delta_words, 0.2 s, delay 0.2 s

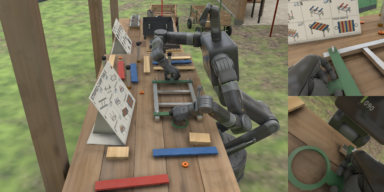R 177 893 1718, -1 100 1, 100 1 -1, 13, tips 17 27 107, 18 65 108, 6 45 62, -10 43 56, -22 42 51. L 175 888 1291, -4 84 55, 100 5 0, 13, tips 18 -27 107, 18 -65 108, 6 -45 62, -10 -43 56, -22 -42 50. Base. Camera 1717, -1 51 86, 100 1 0

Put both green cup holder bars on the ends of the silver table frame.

R up 3 close 3t501500500i500499500m500499501r500500500l501499500 L left 1 up 2 away 1 tipaway 0 close 3t501500500i500501500m500500500r500500500l500500500 B500500500
